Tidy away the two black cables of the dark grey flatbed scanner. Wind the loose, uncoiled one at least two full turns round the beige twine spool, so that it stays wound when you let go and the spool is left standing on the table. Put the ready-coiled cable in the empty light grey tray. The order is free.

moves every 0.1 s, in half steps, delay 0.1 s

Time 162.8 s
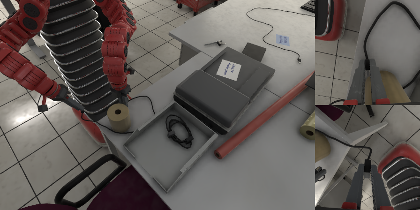C554 R415673370539591511410535526014e350614394 L458678379503600498588497453009e463609429

L415492443490480499500
L430492426490466499500
L447490419492454500500
L463490418490446501500
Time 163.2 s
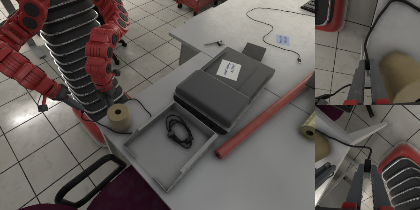C554 R415673370539592511410535526014e350614394 L445678371503600494592495461009e450608422

L477488420488438503500
L488488427488434505500e427456449
L500488434486430507500
L510486438486426507500
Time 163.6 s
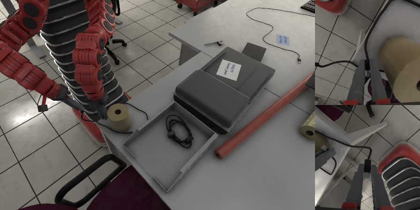C554 R415673370539592511410535526014e350614394 L441677358503599490600496492009e438602413

L518486441481422509500
L523488445481420509500
L527488450481420509500
L529486452481426509500
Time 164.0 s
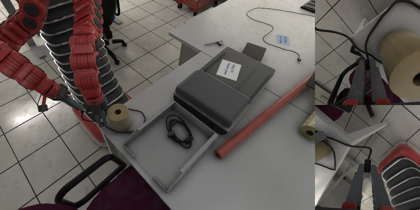C554 R415673370539591511410535526014e350614394 L443675348503598483594503533009e433595407

L526486462486440507500
L522488473490456505500
L513490485494474504500
hold
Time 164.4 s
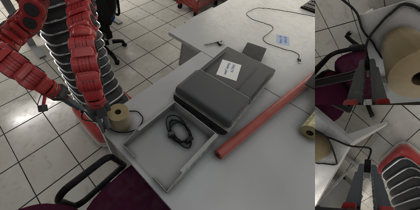C554 R415673370539591511410535526014e350614394 L447674342506597477580509560009e432590404

hold
hold
hold
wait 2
L506496498498492502500
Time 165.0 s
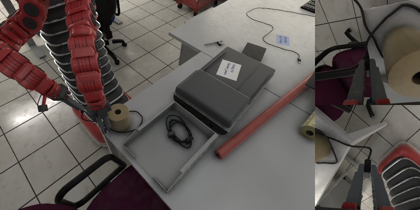C554 R415673370539591511410535526014e350614394 L448674342506597477577510563009e433590403

L512494495496482506500
L527490486491464511500
L539486478489446517500
L552484475487432521500
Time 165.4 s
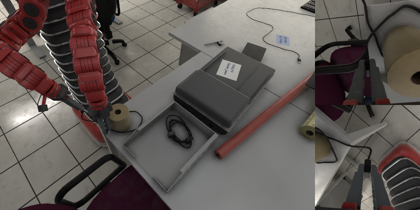C554 R415673370539591511410535526014e350614394 L451673340506597474567515573009e435588402

L555482477484422525500
L561484484484416525500
L566484494486412527500
L568488508490410529500
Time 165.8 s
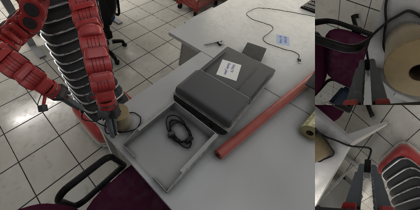C554 R415673370539591511410535526014e350614394 L460671336505595470528528592009e442583400

L567490516492410532500
L562496530496412536500
L558502540500414538500
L549502545502418538500
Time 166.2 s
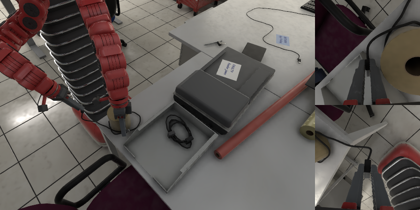C554 R415673370539591511410535526014e350614394 L469671340503595469478531592009e450579400

L541504551504422540500
L531512556504426540500
L523514557502430540500
L515520557500434538500
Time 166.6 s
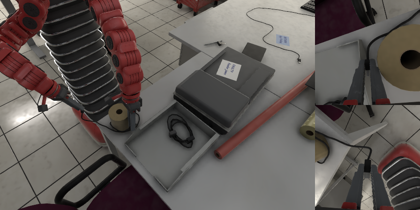C554 R415673370539591511410535526014e350614394 L476671346496595468438522575009e459575403

L509528557500436536500
L507524547494440532500
L501520542494444528500e534500530
L498514534495454522500e524502526
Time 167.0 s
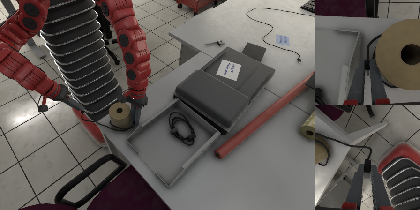C554 R415673370539591511410535526014e350614394 L477676354490593465414509550009e466574407

L498512526497468516500e515506519
L499506516498480508500
hold
hold
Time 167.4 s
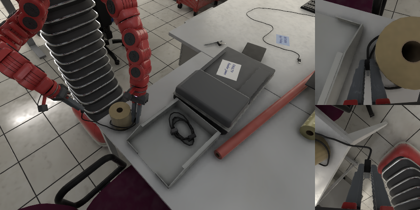C554 R415673370539591511410535526014e350614394 L477678357489592462407504537009e468575410

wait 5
L500496500
hold
hold
hold
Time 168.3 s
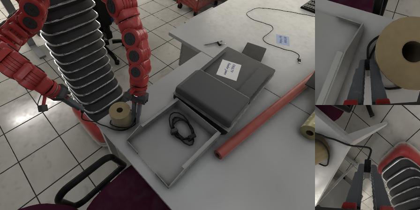C554 R415673370539591511410535526014e350614394 L477677357489592462407504536009e468575409

hold
R496496496498498500500
R493496488496494500500 L500500504
R486496473494490502500e507506484 L502502504
R480496459490486503500 L502506504
R477496445488484505500 L504508502
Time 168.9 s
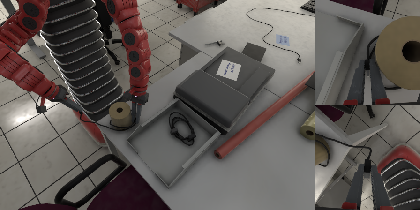C554 R413673367538592511409535522014e350614393 L477678357489592461407504536009e468575409

R476496436486482507500 L504510502
R478494431486480507500 L504508504
R478494427486482507500e521494455 L504508504
R483494423488484507500 L504506504
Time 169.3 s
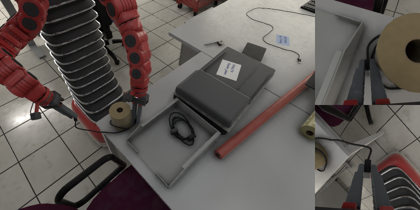C554 R409673356535594508406534510014e352613387 L477680357489592462407504537009e468577409

R487494421487486509500
R491496419489488509500
R493496417489490509500
R497494418489490509500
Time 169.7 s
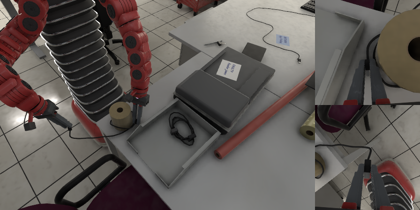C554 R408673344530595506405530502014e357612379 L478680357489592462407504536009e468578409

R497496424490492507500
R498496438492494507500
R499496456494496506500
R500494474
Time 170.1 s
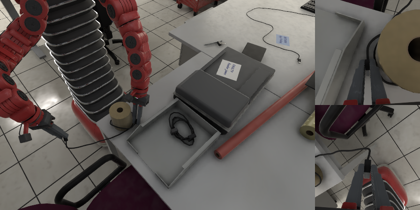C554 R407672333527596503404527497014e362610372 L477680357489592462407504536009e468578409

hold
hold
hold
R500498502498500500500
hold
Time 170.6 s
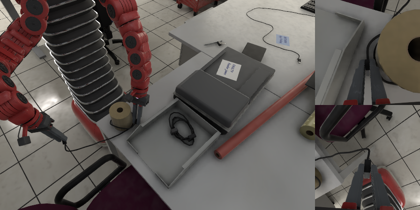C554 R407672331526596503404526496014e363609372 L477680357489592462407504536009e468578409

hold
R494496500
R490496499
R480496495
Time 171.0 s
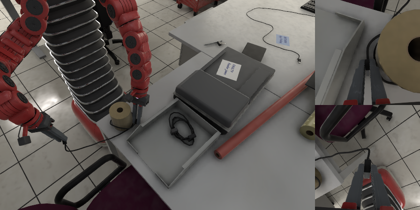C554 R407672331526596502404527496014e363609372 L477680357489592462407504536009e468578409

R472498492
R467498490498502502500
R465498490
R470496492
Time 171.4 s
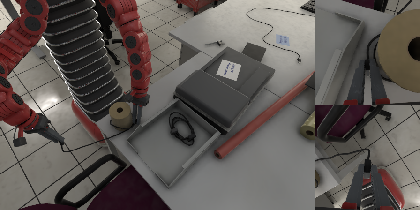C554 R403672330526596502404526496014e361609372 L477680357489592462407504536009e468578409

R476496495
hold
hold
hold
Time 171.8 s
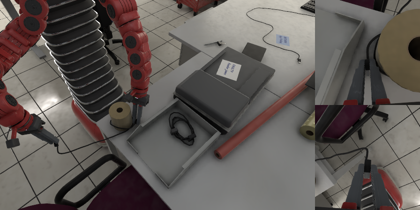C554 R399672329526597501403526497014e359609372 L477680357489592462407504537009e468578409

hold
hold
hold
hold
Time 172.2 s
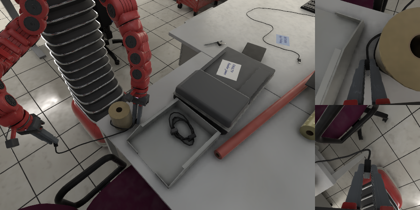C554 R399672329527596501404527497014e359609372 L477680357489592462407504536009e468578409

hold
R507496510498502500500
R517496521498506500500
R534494540496514500500 L502496502504498498500
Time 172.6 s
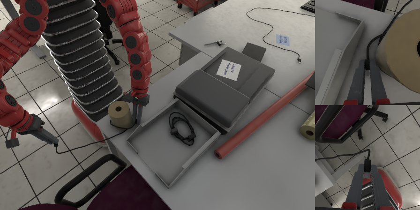C554 R400672329526597501403526497014e359609373 L477680357489592462407504536009e468578409

R548492559494520498500 L502496502506496494500
R567492578492526498500 L504496502508494493500
R579490589490530495500 L504496502509494491500
R588494598490532493500 L504496502509494491500
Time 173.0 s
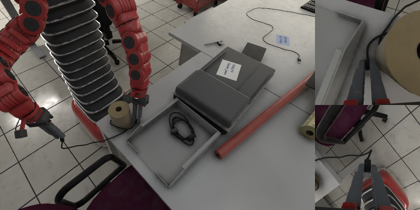C554 R407671337525597494403525506014e358610380 L478680357492593464406505535009e467577408

R592494598488534493500 L504496502509494491500
R592498596490534493500 L504496502511494491500
R595500590490532493500 L504496502511494491500
R595502586490532493500 L506496502511492491500
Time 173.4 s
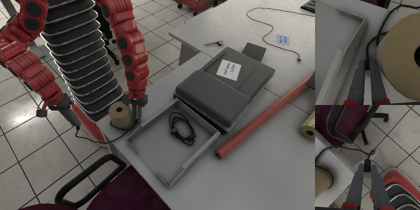C554 R421671351524595483406528521014e362613389 L478680357497595469406508533009e463577406

R595508582490532495500 L504496502509492491500
R596508576488532495500e581522525 L504496504511492491500
R596512574490532495500e583510511 L504496504511494491500
R590514570490528495500e586506507 L504496502509494491500
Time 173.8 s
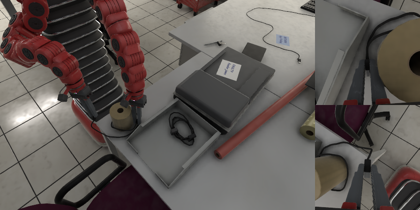C554 R435673363523594474412531535014e374617393 L479680357502597474405510529009e458579405

R580512561490526497500 L504496502507494490500
R563510548492520498500 L500496502506496492500
R546506537494514498500 L502496502
hold
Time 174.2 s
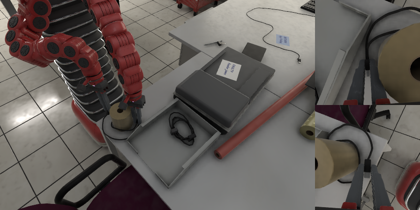C554 R447675372520592466418534545014e385618395 L479680357507597479405513527009e454580404

R513500513
hold
hold
hold
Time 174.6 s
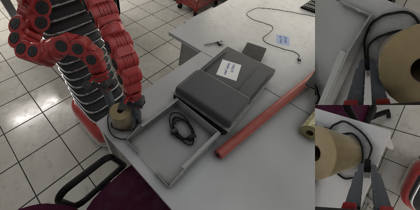C554 R449676374520592465419535547014e387619395 L480680357508597479405514527009e453581404

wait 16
R502498500 L500500506498500502500
R506498498 L501500510498500504500
R510498495 L501504516494502508500
R516498493 L503504518491504513500
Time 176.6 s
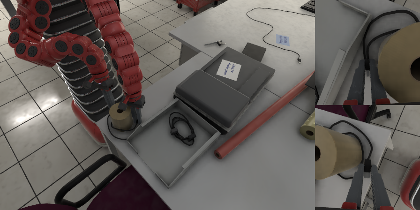C554 R450676373520592465419535547014e388619395 L479680358507597479405513527009e455580405

R519498489 L501504520489506517500
R519498487 L499504520487508519500
R517496483 L499502514487506517500
R515496483500500500500 L499502512489506517500e549498517
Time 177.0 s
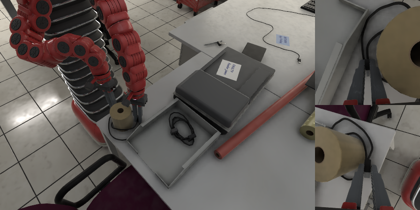C554 R452676371520592465419535547014e390619393 L480681360499596473405507530009e464577407

R511496479 L500498500491504513500
R508498474 L498500492493504510500
R504498470 L497498480
R500498468 L496498472
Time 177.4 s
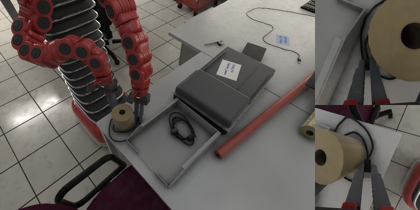C554 R454676368519592466419535547014e392618391 L480682360491595469405502532009e468578408

R498498466 L496498466
R496498468 L494498466
R496498474 L496498472
R497498480 L495496476
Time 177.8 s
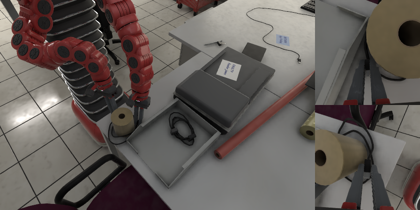C554 R454676363519592466419535547014e392617389 L479682356491595469405501532009e466581405

L495496484
hold
hold
L498498502500500500500
